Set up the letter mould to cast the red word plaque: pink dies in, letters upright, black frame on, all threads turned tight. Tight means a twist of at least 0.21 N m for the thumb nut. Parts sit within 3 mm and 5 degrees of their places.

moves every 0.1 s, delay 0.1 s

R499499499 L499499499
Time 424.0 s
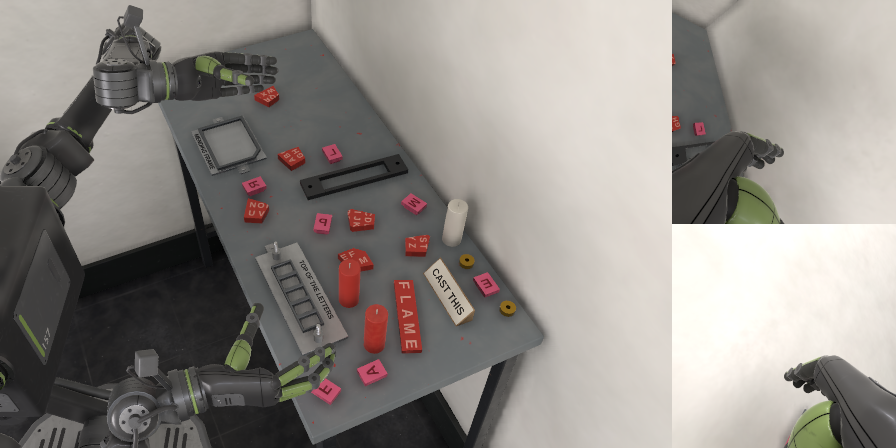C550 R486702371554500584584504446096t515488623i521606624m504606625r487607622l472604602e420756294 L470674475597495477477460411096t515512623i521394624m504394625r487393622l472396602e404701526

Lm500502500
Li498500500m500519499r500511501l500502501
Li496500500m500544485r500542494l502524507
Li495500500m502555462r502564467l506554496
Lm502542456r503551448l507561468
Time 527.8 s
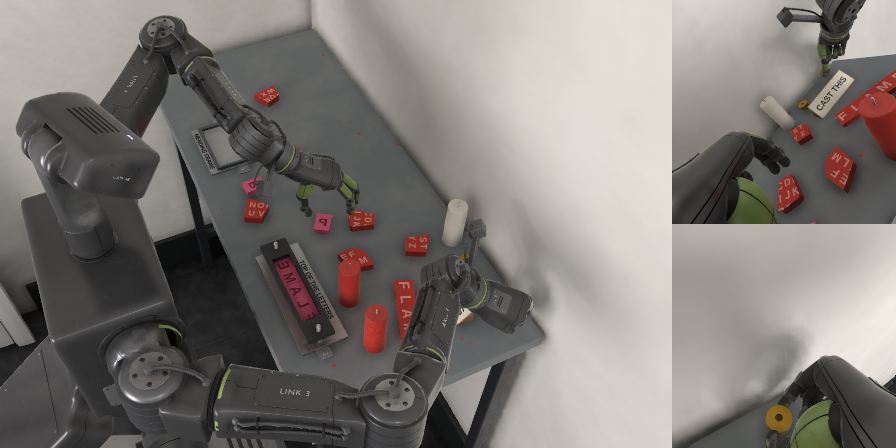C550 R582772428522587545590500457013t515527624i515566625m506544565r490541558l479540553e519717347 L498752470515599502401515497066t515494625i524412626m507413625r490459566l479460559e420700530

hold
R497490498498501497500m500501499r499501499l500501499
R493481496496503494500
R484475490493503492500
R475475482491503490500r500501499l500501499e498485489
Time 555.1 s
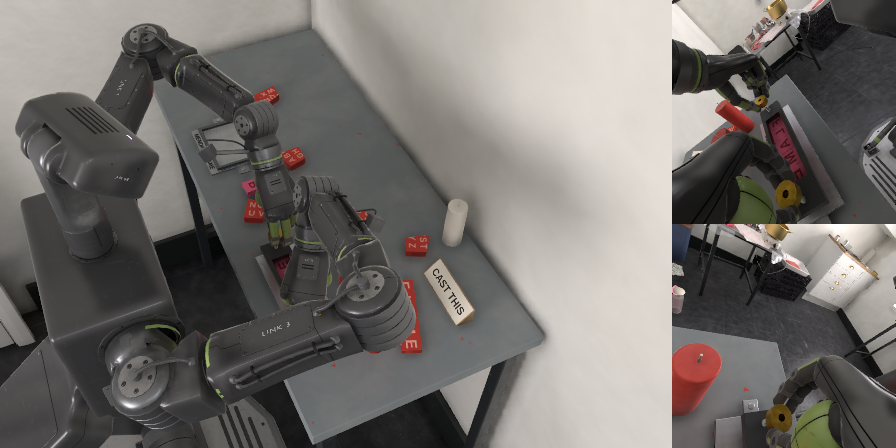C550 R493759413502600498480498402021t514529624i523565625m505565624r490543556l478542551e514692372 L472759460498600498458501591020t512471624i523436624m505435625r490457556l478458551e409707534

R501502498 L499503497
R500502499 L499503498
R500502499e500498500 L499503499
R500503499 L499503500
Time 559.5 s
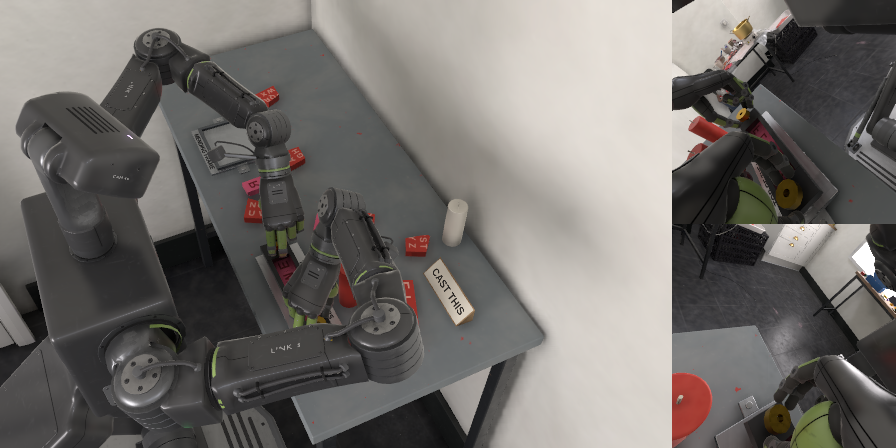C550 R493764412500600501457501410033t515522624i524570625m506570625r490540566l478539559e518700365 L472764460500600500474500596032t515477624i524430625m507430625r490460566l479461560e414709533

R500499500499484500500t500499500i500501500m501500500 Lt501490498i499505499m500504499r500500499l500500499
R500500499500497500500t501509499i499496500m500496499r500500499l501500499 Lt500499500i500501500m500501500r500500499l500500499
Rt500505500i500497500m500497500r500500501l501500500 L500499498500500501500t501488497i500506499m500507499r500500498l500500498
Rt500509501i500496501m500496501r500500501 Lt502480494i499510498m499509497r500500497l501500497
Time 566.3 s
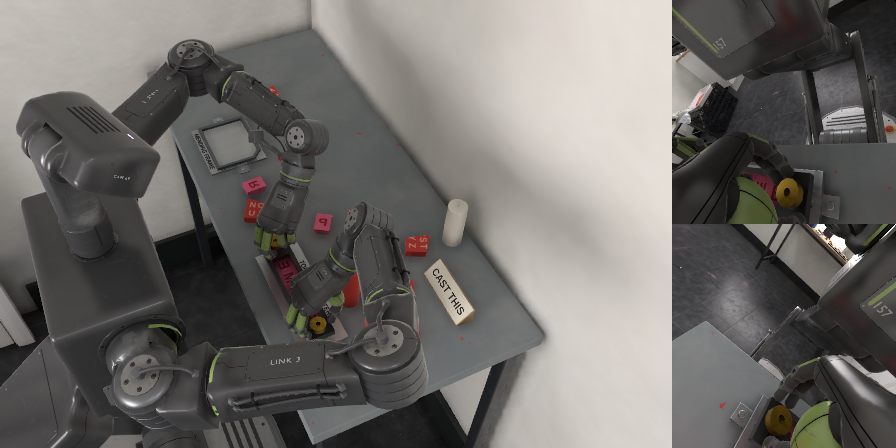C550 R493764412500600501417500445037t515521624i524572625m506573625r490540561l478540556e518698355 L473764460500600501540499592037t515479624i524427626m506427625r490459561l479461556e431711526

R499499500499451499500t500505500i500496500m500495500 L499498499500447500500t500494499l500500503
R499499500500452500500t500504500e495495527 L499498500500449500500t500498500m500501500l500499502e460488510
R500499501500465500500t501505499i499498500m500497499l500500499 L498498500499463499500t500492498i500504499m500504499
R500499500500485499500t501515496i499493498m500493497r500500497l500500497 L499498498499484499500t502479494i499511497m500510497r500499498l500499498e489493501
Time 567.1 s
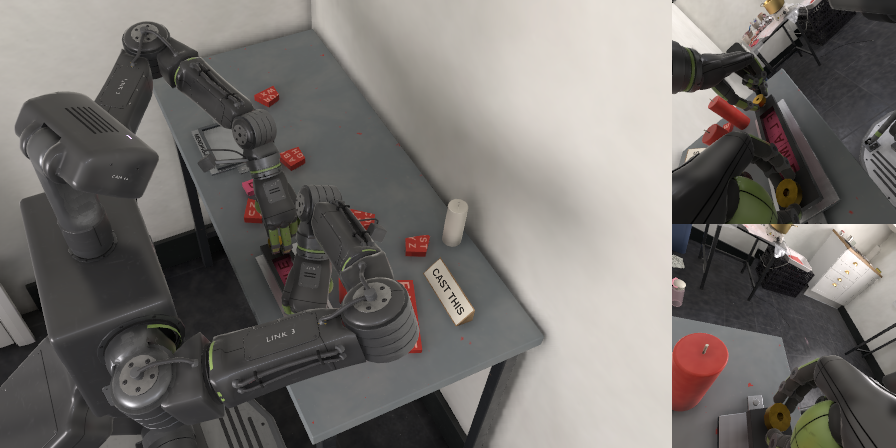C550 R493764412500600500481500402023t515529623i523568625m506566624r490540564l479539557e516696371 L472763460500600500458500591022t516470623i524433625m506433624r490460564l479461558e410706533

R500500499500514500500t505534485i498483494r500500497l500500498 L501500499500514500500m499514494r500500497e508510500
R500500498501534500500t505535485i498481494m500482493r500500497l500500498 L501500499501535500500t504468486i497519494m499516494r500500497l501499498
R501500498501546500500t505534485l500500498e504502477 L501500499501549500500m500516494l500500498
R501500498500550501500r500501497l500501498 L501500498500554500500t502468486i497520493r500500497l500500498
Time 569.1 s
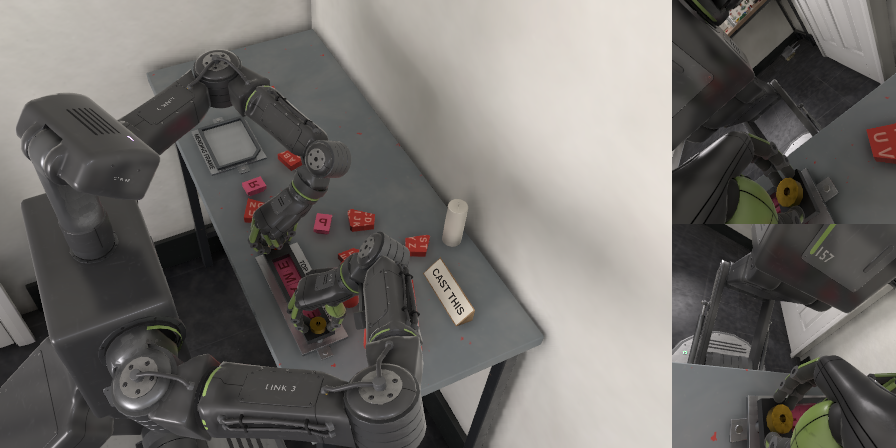C550 R493764412500600500401500514033t514524624i524572625m507571625r490541557l478541552e516698340 L473764459500600500592500539032t516475623i524428625m505429625r490459557l478459552e445711517

Rt500499500
Rm500499500l500500503 Lr500500502
Rr500500502l500500502 Lr500500502l501500502
R499499500500487500500r500500502l500500502 L498499500500486500500r500500502
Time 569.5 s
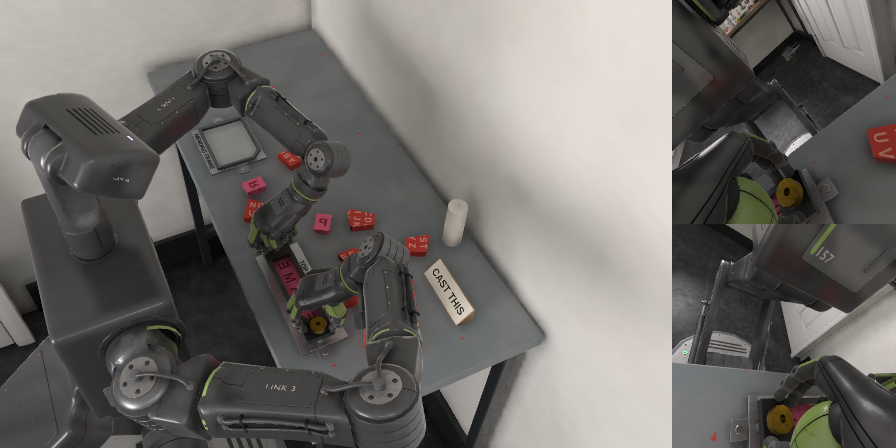C550 R493764412500600500401500514037t515521624i524573625m507573625r490541563l478540557e516698340 L473764459500600500592500539036t515479624i524427625m506428625r490460563l478461557e445711517

R498499500500466500500r500500502e505499532 L498499500500464500500r500500502l501500502e476499518
R498499502499454499500r500500502 L499499501500451500500r500500502
R498499502499450499500e502498545 L499499501500447500500
R499500501500450500500 L498499500500447500500l500500501e456497522
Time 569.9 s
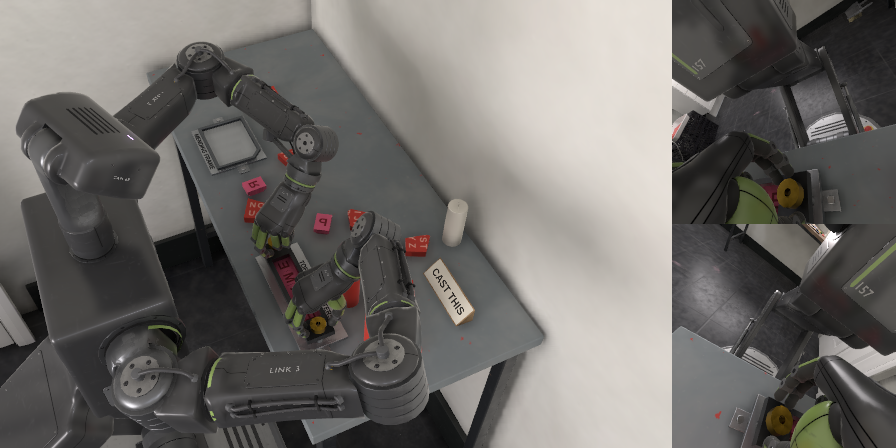C550 R493764412500600500407500464036t515521624i524573625m507572625r490540566l478540559e518698351 L473764459500600500559500581036t515479624i524427625m506428625r490460565l479461559e436710524

R499499499500450500500m500499500 L498498499500446500500t500499500m500501500
R499499499500451499500t500504500i500496500m500496500e497499531 L499498499500447499500t500495500i499504500m500504500e455492515
R499500501500452499500m500496500 L499499500500449499500m500504500
R500499501499464500500i500496500e496497519 L499498500499461500500t500499500i500501500m500501500e471488506
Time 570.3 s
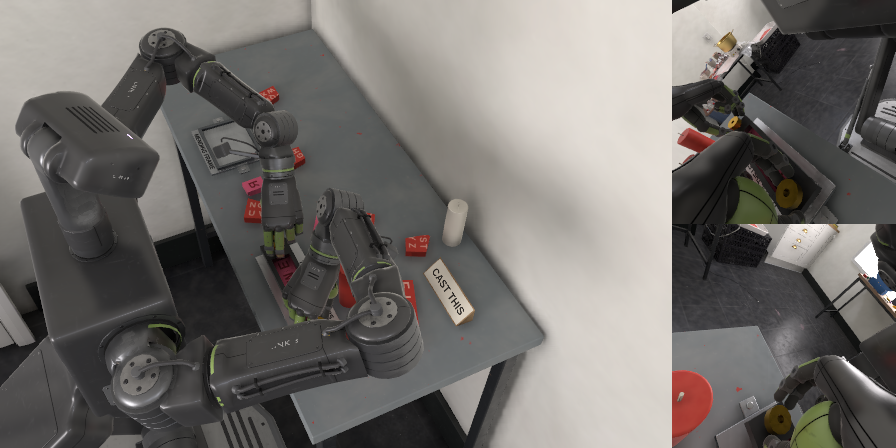C550 R493764412500600501457501410033t515523624i524571625m507570625r490540566l478540559e517697366 L472764460500600501483499599032t515476624i524429625m506430625r490459566l479461560e417708532

R500499500499483500500t501503500m500498500 L499498499498481500500t500492499i500503500m500504499l500500499
Rt501513498i499494499m500494498r500500498l501500498 Lt501485496i499507498m500508497r500500497l500500497
Rt502521494i498490497m499489496r500500497 Lt501481495i499509498m500510497l501500497
Rt502524491i498488496m499488495l501500497 Lt502476491i499512497m500512495r500500497
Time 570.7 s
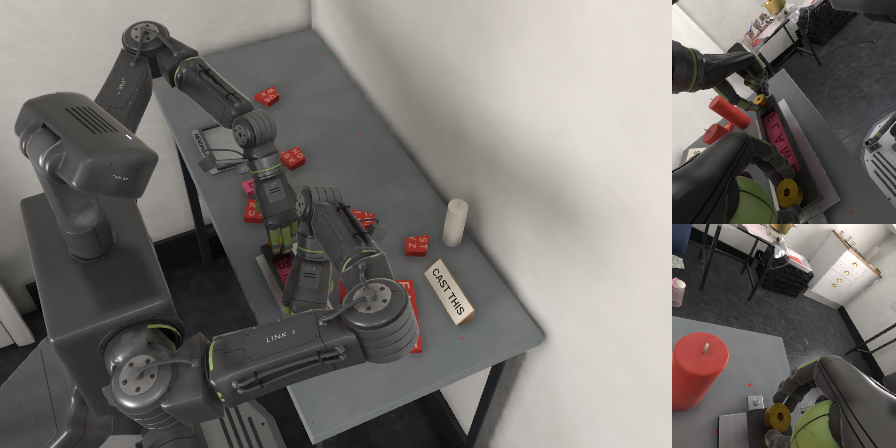C550 R493764412500600500481500402024t515528624i524567625m506567625r490540565l479540558e516697371 L472763460500600499458501591023t516471624i523433625m506433625r490459564l479461558e410705533

Rt504533485i498483494m499484493r500500497 Lt504466485i498517495m499517493r500500497l501499497
R499499498500511500500r500500497l500500498 L500499499501512500500
R500499498501530500500t505533486i498481494m500482493l500500498 L500500499501532500500t504465484i497518494m499518492r500500497e522514497
R500499497501544500500r500500497l500501498e504502478 L501500499501546500500r500500497l500500498
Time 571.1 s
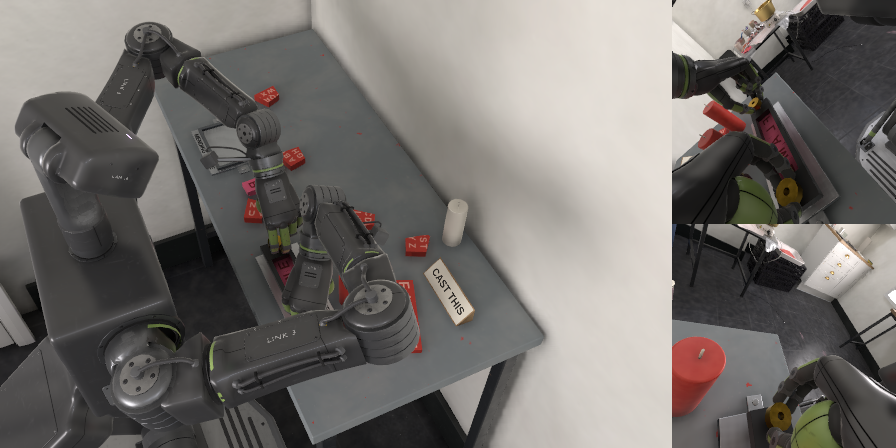C550 R493764413500600500469500405021t515530623i524567625m506565624r490540561l479540555e516697370 L472763460500600500471500596020t516469623i524433625m505434624r490460561l479460555e411706533

R500499497500549500500t505533485l501501498 L500500498500552500500m500518493l500500498
R501499498500550500500e503503467 L500500498500554500500
R501500497501551500500t505534484r500501498l500501498e501501462 L500500498500554500500t502466484r500499498l500499498
R500500497501551500500 L500500498501554500500
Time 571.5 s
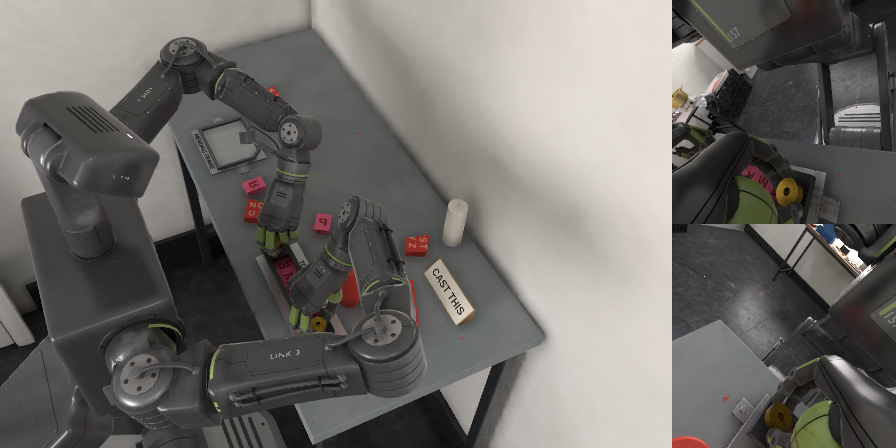C550 R493764412501600500414500450021t514530623i525565625m507565625r490540559l479541553e518698359 L473763460500600499546500589020t517469624i523433625m506435625r490460558l479460553e427711528

R500499497501551500500e496500455 L500500498501553500500e542494473
R500499497500541501500t506534485r500501498l500501499 L500500499501543500500r499499499l500499499
R500500497500522501500 L499500499501523500500
hold
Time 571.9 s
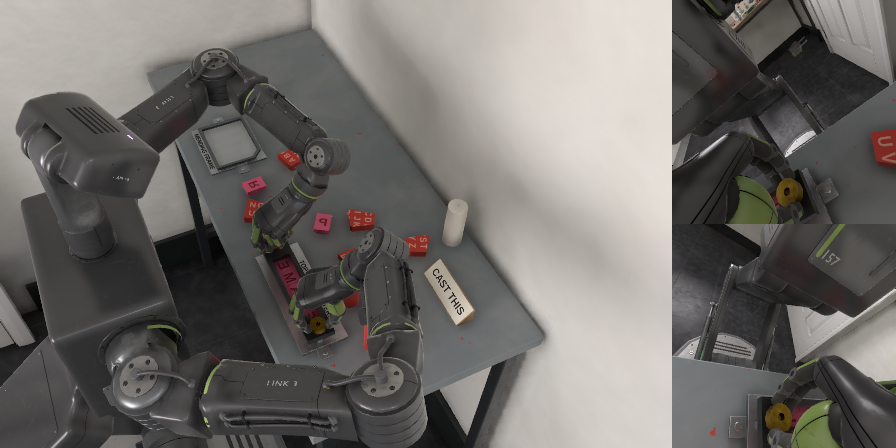C550 R494764412500600500401500513021t513530623i525565625m507566625r490542556l478542551e516698341 L473763459500600500592500539020t517470624i523433625m506435625r490458556l478459551e445710517

Rt508534485r499501499
R499499498
Rt504520493i498490497m499490496r500501500 Lt500480493i499510497m500510496r500499500
Rt500502500i500499500m500499500r501500500 Lt500498500i500501500m500501500r500499500
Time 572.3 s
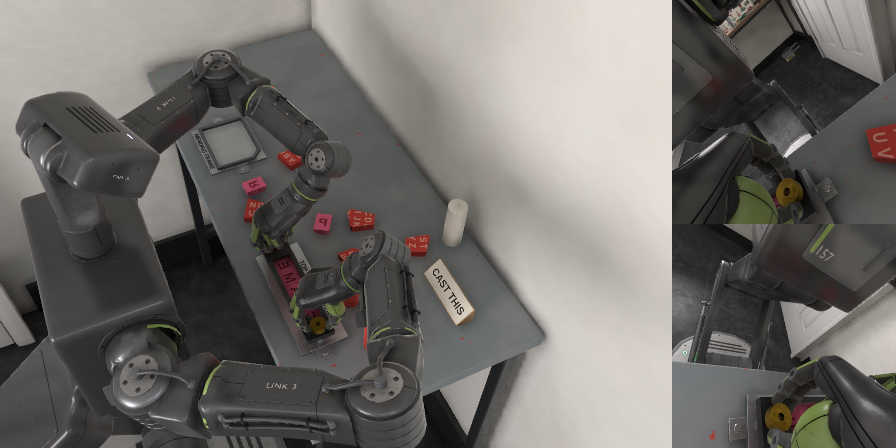C550 R494764412500600500401500514021t513529623i525566625m507566625r490543556l478542551e516698341 L473763459500600500592500538021t517470624i524433625m506435625r490458556l478458551e445710517

Rt499498500i500502500m500502500r501499500 Lt500502500i500498500m500498500r500501500
R499500498t500497500i500504500m501504500r500499500 Lt500503500i500496500m500496500r500501500
Rt501493500i500507500m500506500r500499502l500499501 L499500500t499507500i500493500m500493500r500501502l500501501
Rt502492500i499506500m500506500r499499504l500498503 Lt499508500i500493500m500493500l500501504
Rt502495500i499502500m499503500l501498506 Lt499506500i500498500m501497500r500501506l501502506
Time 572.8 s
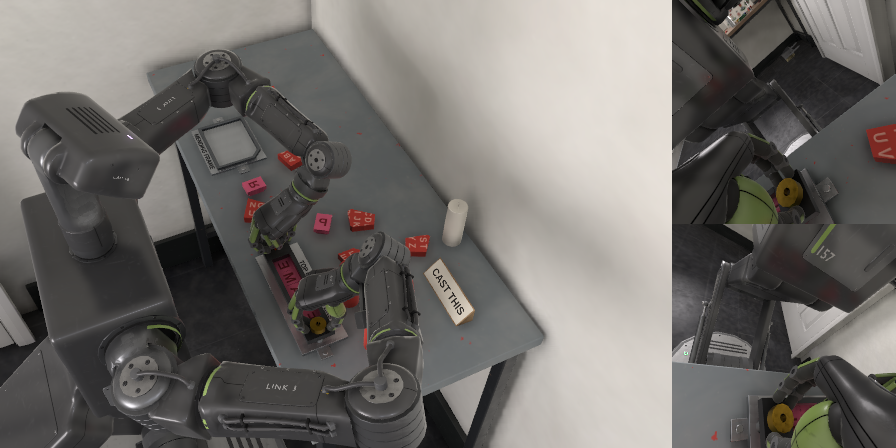C550 R494764412500600500401500514032t513524624i525571625m507571625r491541557l478542552e516698340 L473764459500600500592500538032t516476624i524427625m506429625r490459557l478459551e445710517

Rt501499501r500499506l500499503 Lt499502500i500502500r500501504
Rm500499500l500500502 Ll500500502
R498499500m500499500r500500504l500500502 Li500501500r500500502l500500502
R498499500500491499500i500501500r500500502 L499499500500490500500r500500502e493496505
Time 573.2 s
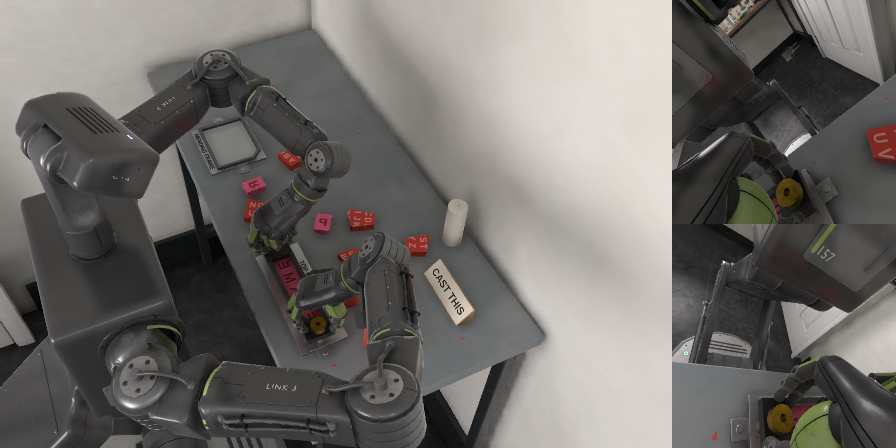C550 R493764412500600500401500513036t515521625i524572625m506573625r490540564l478540556e516698340 L473764459500600500592500538036t515479624i524428625m507427625r490460562l478460557e445710517

R499499500500471499500r500500502e504499526 L498499500500469500500r500500502
R498499501500456500500l500500501 L498499500500453500500r500500502l500500502
R498498502500451500500l500500501e503499543 L499499501500448499500r500500502
R498499501499450500500 L499499501500446499500r500500502l501500501
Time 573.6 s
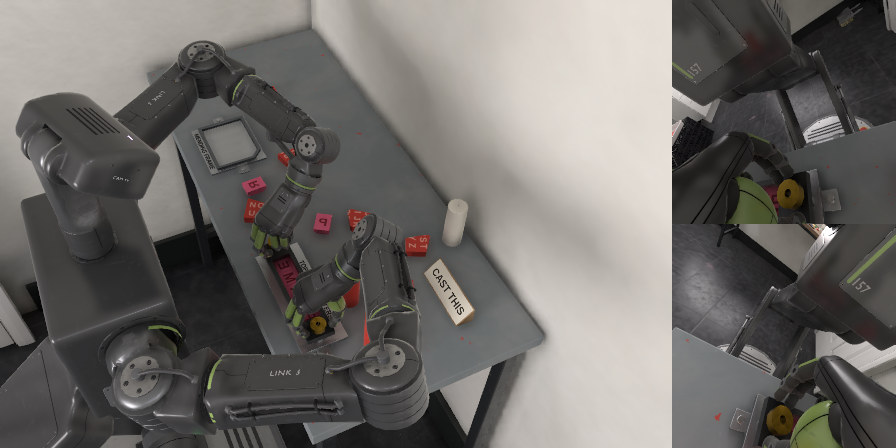C550 R493764412500600501409500458036t515521625i524573625m506572625r490540566l478540558e518698354 L472764459500600501554499584036t515479624i524428625m507428625r490460565l478461559e433709525

R499499500499450499500l501499501e498497537 L499498500499446500500e454496520
R499499499500450500500t500504500i500496501m500496500l501499501 L499499499499447500500t500496500i500504500m500504500
R499499500500452500500e495495528 L499499500500448499500
R500500501500461500500i500496500 L498498499500457499500t500496500i500504500e468487506
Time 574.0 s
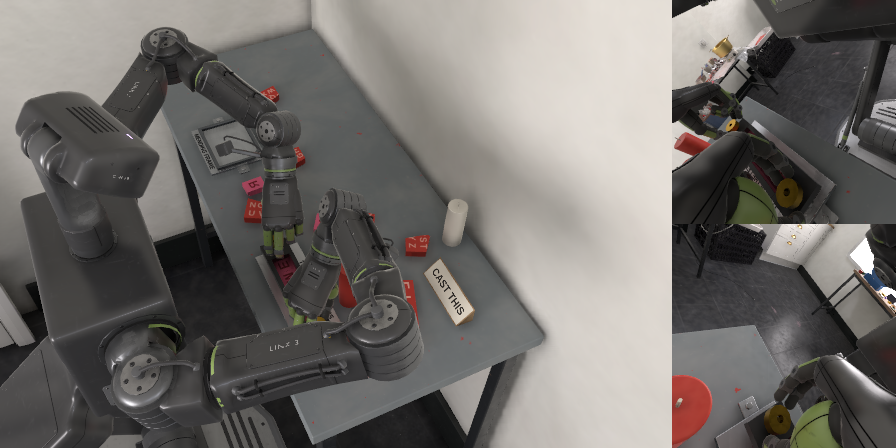C550 R493764412500600500454500411033t515523625i524571626m506571625r490540566l479539559e517698365 L472764460500600501487499599033t515477624i524429625m507429625r490460566l479461559e418708531

R500499500500478499500t501507499m500497499 L498498499499477500500t500493499m500503499
Rt500501500m500499500 Lt501483496i499507499m499508498r500500497l500500498
R500499499500500500500 Lt502476492i498511497m499512496
R500500499i500495500m500496500 Lt503473489i498514495m499514494r500500497l501500497
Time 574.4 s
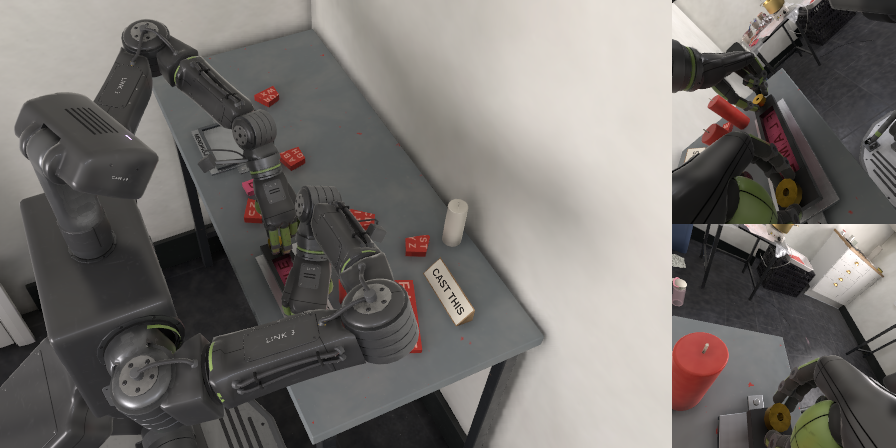C550 R493764412500600500481500402027t515526625i524568625m506568625r490540566l479539559e516696371 L472764460500600500459500591022t516470623i524433625m506433625r490460564l479461558e410704533

Rm500495500 L500499499t503471488i498515495m500514494r500500497
Rt501504499i499499500m500499500 Lt503470487i498515495m500514494l501500498
Rt502520495i498493498m500493497r500500498l500500499 Lt503467485i498518494m500517493r500500497l500500498
Rt504533487i498486495m499486493r500500497l500500497 Lr500500497l500500498
Rt504536484i498482493m499483492 Lm499518493l500500498
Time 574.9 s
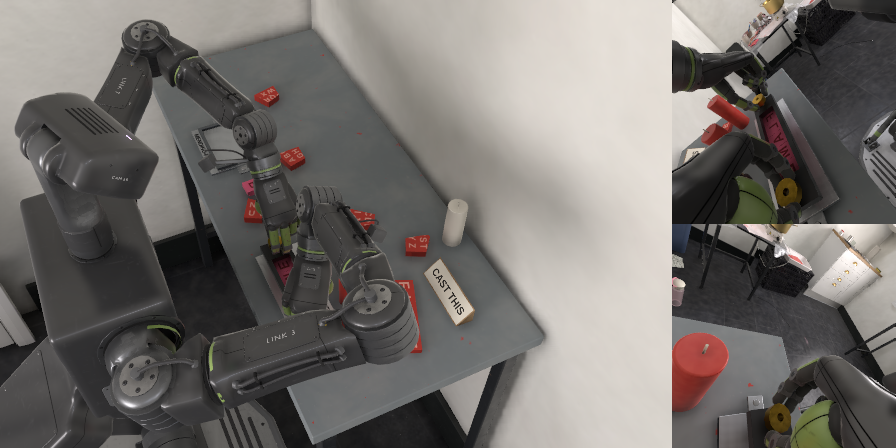C550 R493764412500600500480500402024t515528624i524567626m506566625r490540566l479539559e516697371 L472764460500600500459500591020t516469623i524434625m506434624r490460561l479460555e410705533

R500499498500508500500t504527489i498486495m499487494r500500497l501500497 L500499498500508500500i497518494r500499497l500499498
R500499498500526500500t504526490r500500497l501501498 L500499499501527500500e518513498
R501499497500541500500t505530487i497483494m500486494l501501498 L501499499501544500500
R501499497500548500500t506535484i497482493m500484493r500500497l500500498e504502473 L501500499500551500500r499499499l500499498
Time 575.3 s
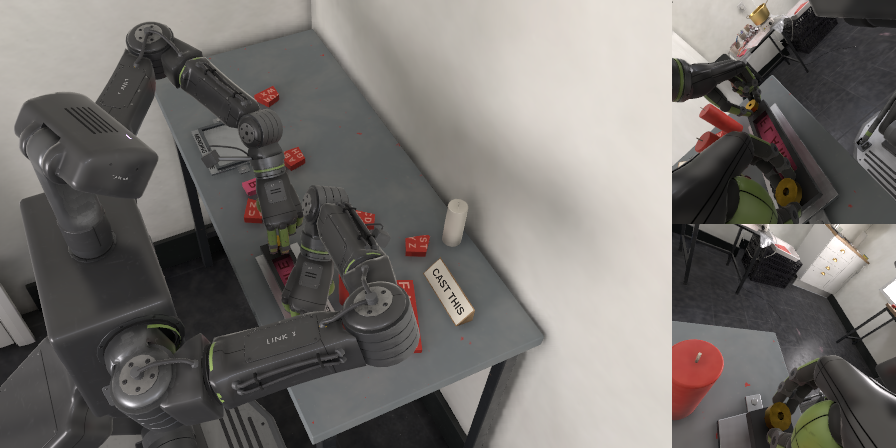C550 R493764413500600500464500407021t514530624i524566625m505565624r491540562l479539555e517697369 L472764460500600500476500597020t516469623i524434625m505434625r490459557l479460553e413707533

R500499497501550500500l500500498 L501500498500553500500
R500499497501551500500r499500497l500500498e501501462 L501499498500554500500e547502480
R500499497500550500500i498482494r499501498l500501498 L500499498500554500500t502467485i497519494r500498499
R500499497500551500500e496499456 L500500498501554500500e543495474
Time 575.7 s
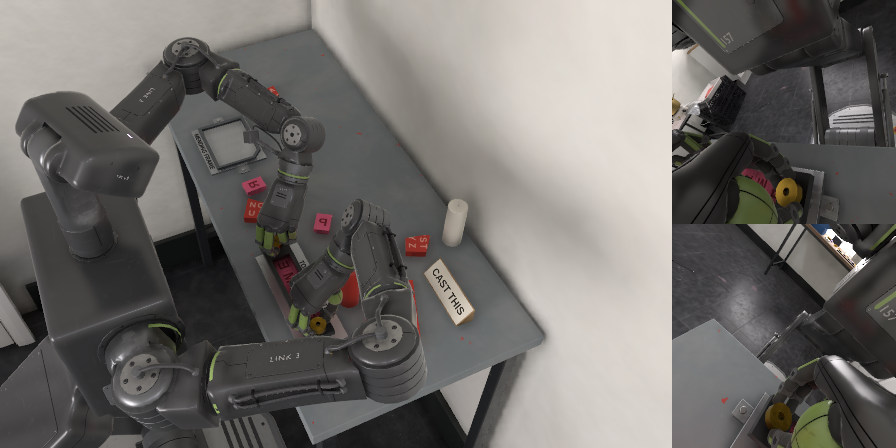C550 R494764412501600500411501455020t513530624i523566625m505565624r491540559l479540553e518698355 L473764460500600500551500586020t517469623i524434625m505434625r490459557l478459551e431711526

R500499497501545501500 L500500498501547500500
R499499497501525501500r500501499l500501499 L500499499501527500500e519494485
R499498497500508500500
hold
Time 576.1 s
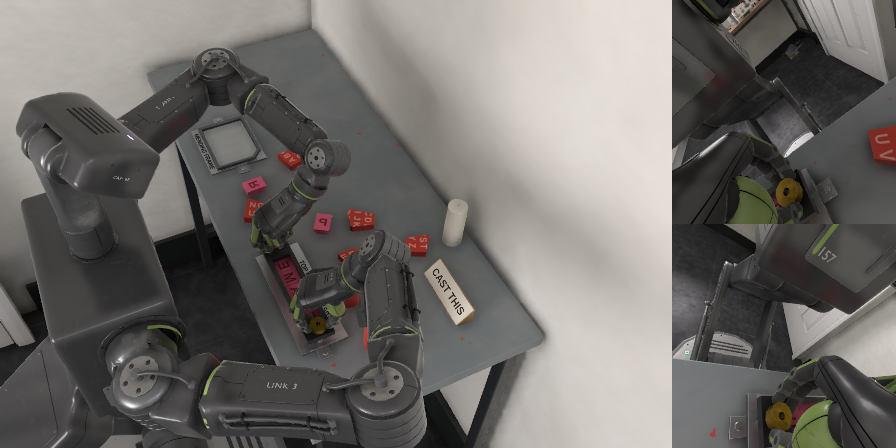C550 R494764412500600500401500513020t511531623i525566625m505565624r490541557l479541552e516698341 L473764459500600499592500539020t517469623i524434625m505435625r490457556l478459551e445709517

Rt510534484r500502499
Rt506523492i497488497m500489496r500501500 Lt500478492i498512497m500511496
R498499498t501506498i499497499m500497499r500499500 L499499499t500495498i500503499m500503499
Rt499499500i500501500m500501500 Lt500502500i500499500m500499500
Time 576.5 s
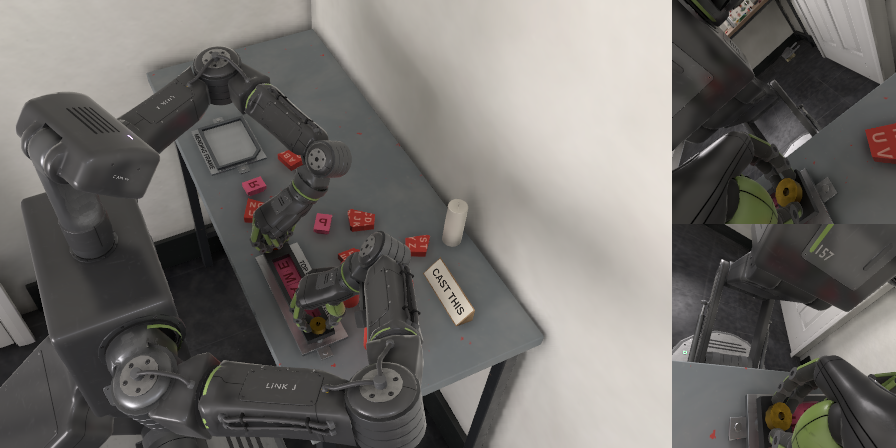C550 R494764412500600500401500514020t512530624i525566625m505566625r490542556l478542551e516698340 L473764460500600500592500538020t516469623i524434625m505434625r490457556l478459551e445709517

Rt500497500i501503500m500503500r500499500 L499500499t500503500i500496500m500497500
Rt501492500i501507500m500507500r500500501l500500501 Lt500507500i500494500m500494500r500501501l500500501
Rt503492500i500507500m501508500r500498503l500499504 Lt499508501i499494500m501493500r500502504l500501503
Rt503494500i499503500m501505500r500499505l500499503 Lt499506501i500498500m501497500r500501503l501503504
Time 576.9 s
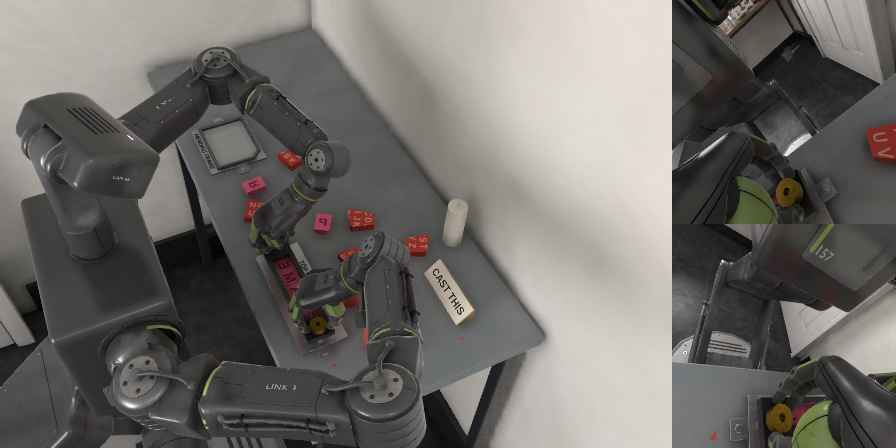C550 R494764412500600500401500514032t512524624i525571625m505571625r490541557l478541552e516698340 L473764459500600500592500538031t516475623i524428625m505429625r490458556l478459551e445709517

Rt502498500m501500500l501498505 Lr500501506l501502505
Rr500499503l500500503 Lt499500500i500501500l500501503
Rr500501504l500500503 Lr500500504l500500502
R498499500500494500500t501501500l500500502 L498499500500494500500r500500502l500500502
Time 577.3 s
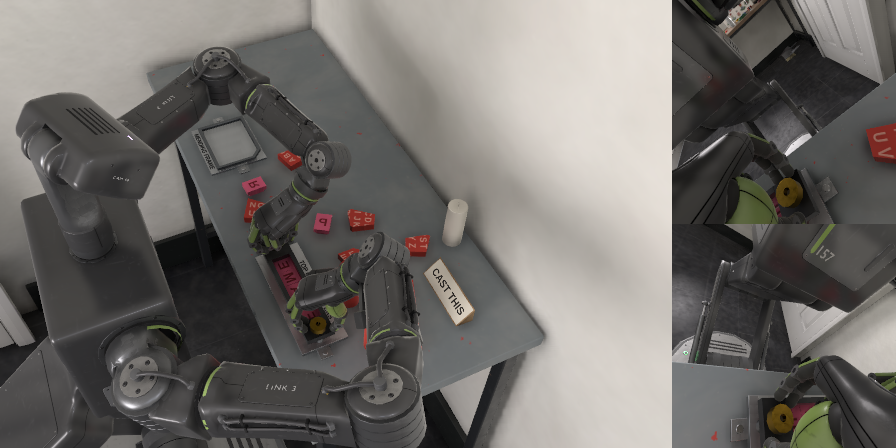C550 R494764412500600500401500514038t514520624i524573625m506573625r490539562l478540556e516698340 L473764459500600500592500538037t516479624i524427625m506428625r490459562l478461556e445709517

R498499500500475500500r500501503e504500523 L498499500500474500500r500500502
R498499501500458499500 L499499500500455500500l501500502
R498499502500451499500l501500501e503499543 L499499501500447500500r500500502l501500502e460499526
R498499501499450500500 L498499501500446500500r500501501
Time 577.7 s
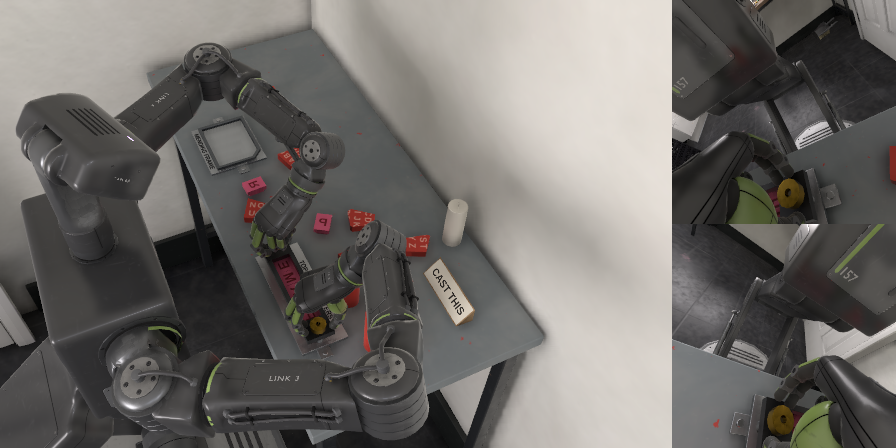C550 R493764412500600500402500480037t515521624i524573625m506573625r490540565l478540558e518699349 L473764459500600500573500568036t515479624i524427625m506428625r490459565l478461558e438709522

R499498499499450500500l500499501e498497538 L498498500500446499500r500501501e454495521
R499499499500450500500t500503500i500496500m500496500l500499501 L499499499500447499500t500496500i500505500m500504500
R499499500500451499500e496496528 L499498500500448499500
R500499501500457499500i500496500m500496500 L499498500499454500500t500499500i499500500m500500501e466487507
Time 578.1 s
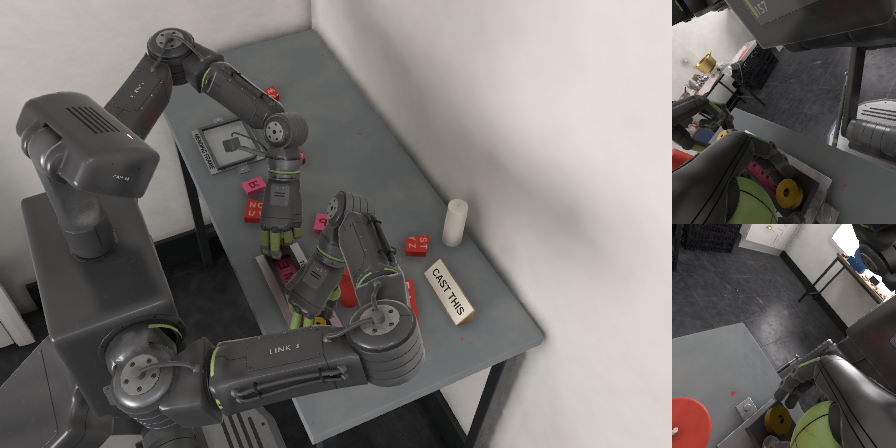C550 R493764412500600500443500418035t515521624i524572625m506572625r490540566l479539559e517698365 L472764460500600501501499600035t515478624i524428625m506428625r490460566l479461560e419707531

R500499500499474500500t500499500i499500500m500500501 L499498499499472500500t501490498i499504499m500504499r500500499l500500499
Rt501509499i499496500m500496499r500500499l500500499 Lt502480495i499510498m500509497r500500497l500500497
R500500499t500502500i500499500m500499500r500500501l500501500 L500499498500499500500t502474492i499513497m499513495l501500497
Rt501508499i500496500m500495499r500500499l500500499 L500499499t503473489i499514495m499514494r500500497
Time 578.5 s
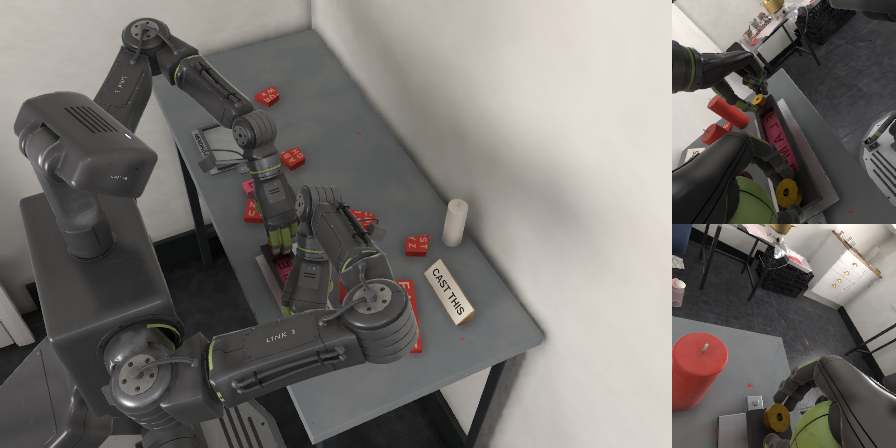C550 R493764412500600500481500402029t515524624i523568625m506568625r490540566l479539560e516697371 L472764460500600500458500591023t516471623i523433625m506433625r490460565l479461559e410703533

Rt502518494i499490497m499490496r500500497l501500498 Lt503467485i498516494m499515493r500500497l501499497
Rt503532487i498483494m499483493l501500497 Lt503466485i497518494m500516493
Rt503533486i498482494m499483493r500500497 Lr500500497
R500499499501505500500t503533486i497481494m500483493r500500497l501500497 L500499499500505500500r500500497l500500498
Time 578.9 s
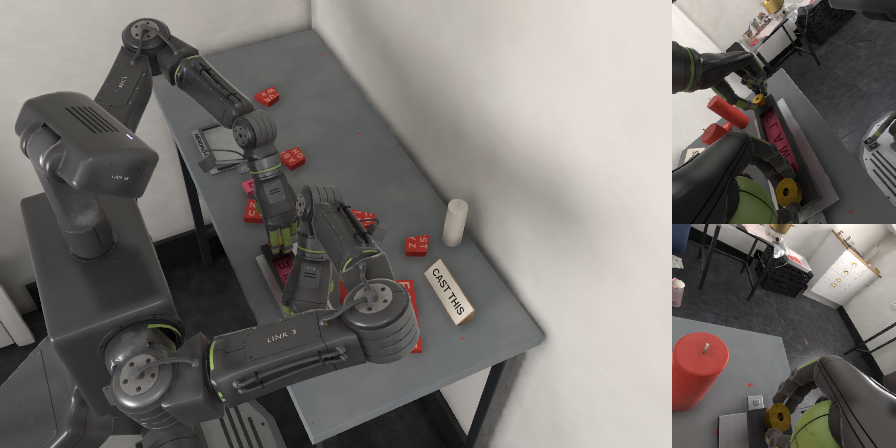C550 R493764412500600499480500402021t516529623i524566625m506565624r490540563l479539557e516697371 L472764460500600500459500591020t516469623i523434625m506434624r490460561l479460555e410704533

R500499498501522500500r500500497 L501499499500523500500l500500498e514511499
R500499498501539500500r500500497l500500498e503502482 L501499499501541500500
R501499498500548500500t504534485r500500497l500500498 L501500499500551500500i498519494r500499498l500499498
R501499498500551500500e503501470 L501499499500554500500
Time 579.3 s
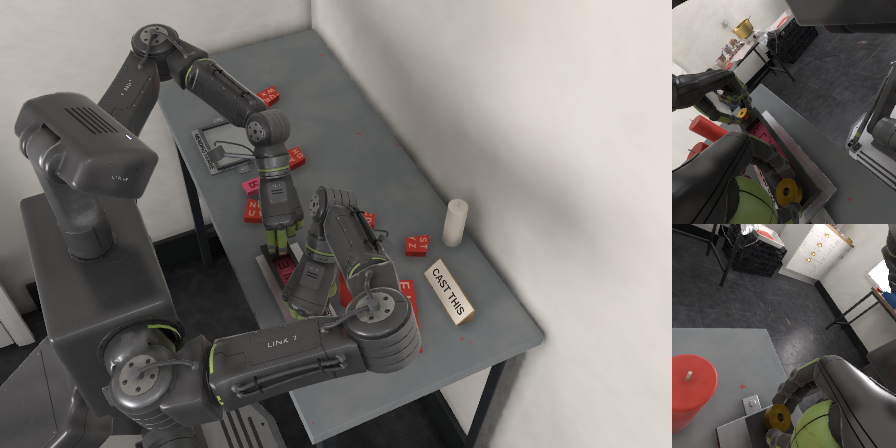C550 R493764412500600500451500413021t514529623i524565625m507565624r491540560l479539555e517698367 L472764460500600500489500599020t516469623i523433625m506434624r490460559l479460553e416707532

R500500498501550500500t506534485r499501498l500501498 L501499498500554500500
R500500498501550500500e500501459 L500500498500555500500r499499499l500499499e547502476
R500499498501550500500 L500500498500554500500e544497473
R500499498501547500500t507534485r500501499l500501499 L500499498501551500500e538493473
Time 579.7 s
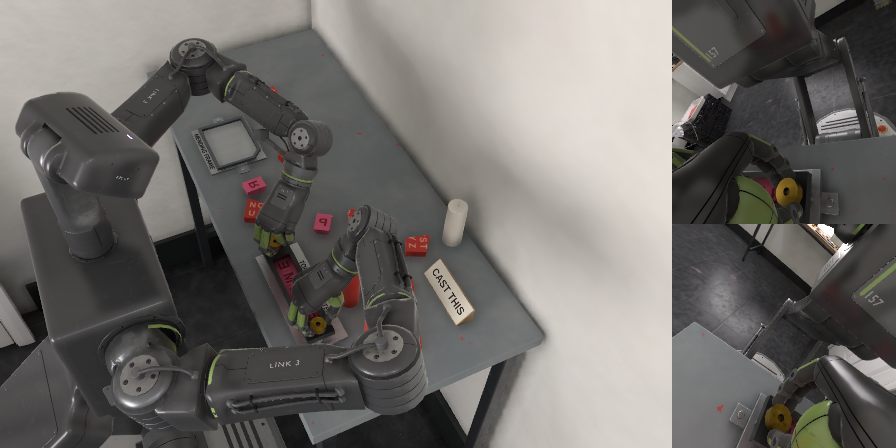C550 R493764412500600500405500470021t513529623i524565625m507565625r490540557l479540552e518698352 L473764460500600499564500577020t516469623i524433625m506434624r490459557l479459551e435710524

R500499498501530500500 L500499499501532500500r500498499
R500499498500511500500 L499499499501512500500
Rt508534485m498482492r500502499l500501499
hold
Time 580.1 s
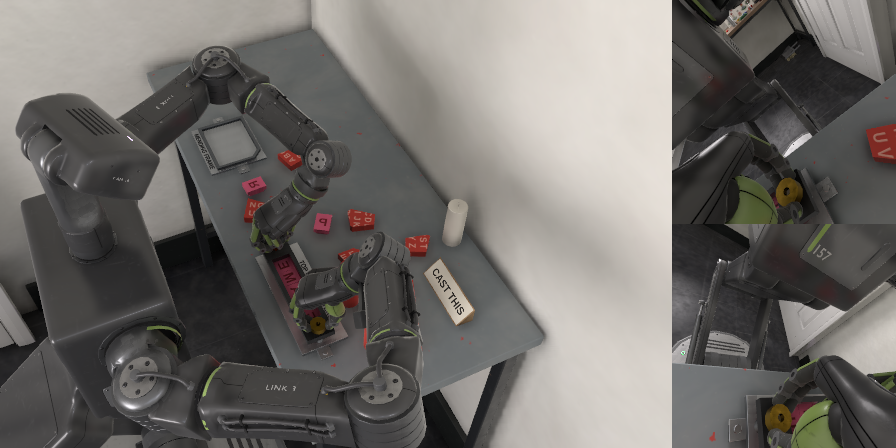C550 R493764412500600500401500516021t513529623i524565625m507565625r490541557l478541551e516698340 L473764459500600500592500538020t517469623i524433625m506434624r490457556l478458551e445708517

Rt505526490i498486495m499486494r500501500 Lt501475490i498515495m500512495
Rt501509498i500495499m501496499r500499500 Lt500491498i499505499m500504499
Rt499499500i500501500m502502500l500499501 Lt500501500i500499500m500499500
R499500498t499497500i500503500m501504500r500499500 Lt500503500i500497500m500497500
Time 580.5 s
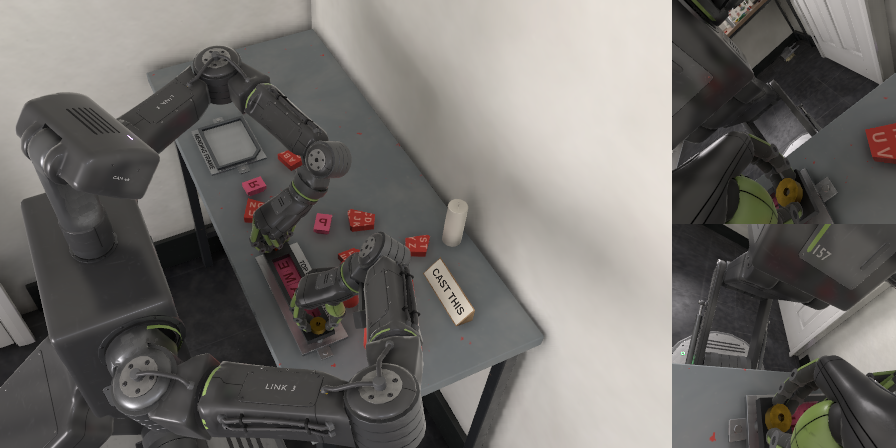C550 R494764412500600500401500516021t514529623i524566625m505565625r490542556l478542551e516698340 L473764459500600500592500538021t516470623i524433625m506434624r490457556l478458551e445708517

R499500498t499495500i500505500m501505500 L499500499t500504500i500495500m500495500
Rt500493500i500506500m501506500r500499502l500500503 Lt499508500i500494500m500494500r500502504l500501503
Rt501494501i500504500m501506500r500499506l501499503 Li500496500r500501504
Rt501497501m500502500r500499505l501497504 Lt499504501i500499500m500499501r500502507l501502506
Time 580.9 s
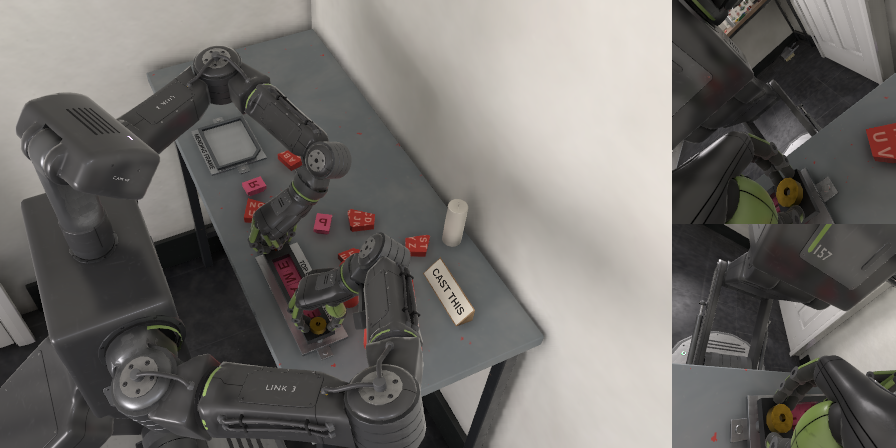C550 R494764412500600500401500516032t513524624i524571625m506571625r490541557l478541552e516698340 L473764459500600500593500538031t516475624i524428625m506428625r490457556l478459551e445708517

Rl501498503 Li500501500r500500504l500501503
Rt501501500r500500502l501499503 Lr500500504
R498499500500496500500r500500502 L498499500500497500500r500500502l500500502
R498499500500479500500r500500502 L498499500500478500500r500500502
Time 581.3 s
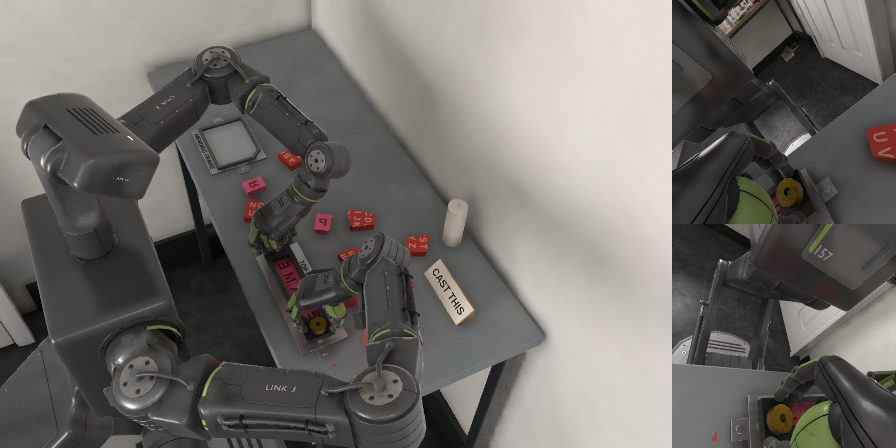C550 R494764412500600500401500515037t514521624i524573625m507573625r490540562l479539556e516698340 L473764459500600500593500538036t515479625i524427625m506427626r490459563l478461556e445708517

R499499501500460499500r500500502l500500502e505500536 L499499500500457500500r500500502e471499522
R498499502500451499500r500500502 L499499501500448500500l501500502
R498499501500450500500r500500502e502499542 L498499501500447499500r500501501e456497523
R498499500499449500500 L498499500500446499500r500501501
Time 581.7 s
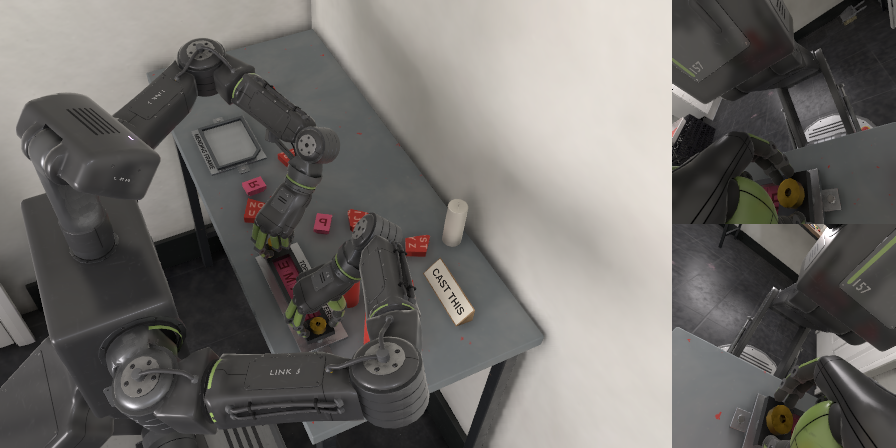C550 R493764412500600500406501466036t515522624i524573625m506573625r490540565l479538559e518699352 L473764459500600501561500579036t515479625i524427625m506427626r490459565l478461558e435708524

R499499499499450499500t500504500i500495500m500495500e497497536 L499498500499446499500t500496500i500505500m500505500e454494518
R499500500500451500500t501509498i500496499m500496499l500501500 L499499500499447500500t500489498i499505499m500505498r500500499
R500499501500454500500t500503500i500496500m500496500e494491525 L499498500499451500500t500496500i500504500m500504500r499500500e464486507
R500499500500470500500t501511498i499495499m500495499r500500499 L499498499499469500500t501489497i499505499m500506498r500500499l500500499
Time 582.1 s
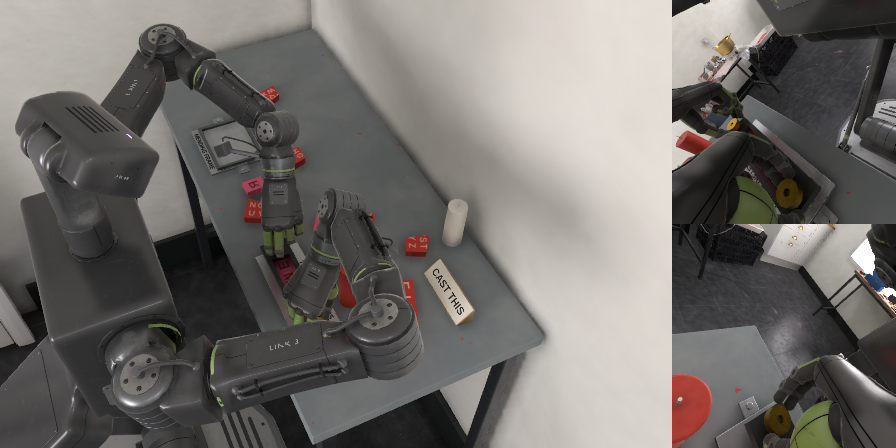C550 R493764412500600500455500411029t515525624i524569625m506570625r490540566l479539559e517698367 L472764460500600500485500599029t515475624i524431625m506431625r490460566l479461559e416705532

Rt502521494i499489498m499490497r500500497l501500497 L499498499500489499500t501487497i499507499m500507498r500500497l500500497
R500500499500499500500t502521493i499489497 L500499499500498500500t501489497i499506499
Rt501517494i499491497m500494497r500500497 Lt501489497r500500497
Rt502526490i498487496m500490496r500500497l500500498 L500499499t502478492i499511497m499511496r500500497l501499498
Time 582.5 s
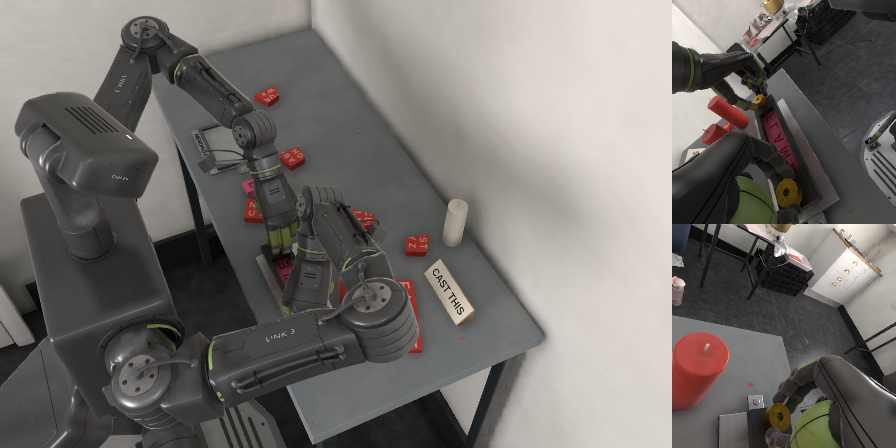C550 R493764413500600500480500402022t516530623i524567625m506566624r491540563l479539557e516696371 L472764460500600499458501591023t515471624i523433625m506433625r490460563l479461557e410702533

R500499498500502500500t502527489i498486495m500489495l500500498 L500499499501502500500t504466485i498518494m499517493l501499498
R500499498500518500500t503529489i498484495m500487495r500500497l500501498e501499493 L501499499501519500500t504466485m499518493r500500497l501499498e513510499
R500500498500537500500t503531488i498482495m500486495r500500497l501501498 L501499499501539500500t504466484i497519493m500518492r500500497l500500498
R500500498501548500500t505534485i497481494m499484494l500501498e504502475 L501499499500550500500l500500498
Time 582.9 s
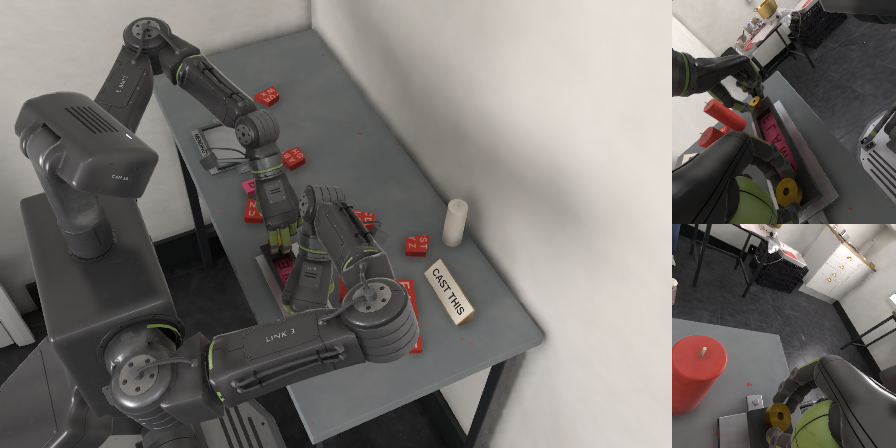C550 R493764413500600500470500405021t515530623i524566625m506565624r491540560l479540555e516696370 L472764460500600500469500595020t516469623i524433625m505434625r490460560l479460555e412704533

R500500497501551500500r499501498l500501498 L501499498500554500500i497520493r500499498l500500498
R500500497500551500500t506535484e502501464 L500499498500555500500r500499498l500499498e547506482
R500500498500551500500l500501498 L500500498500554500500
R500500498501551500500r500501499e498500456 L500500498501554500500e544500474
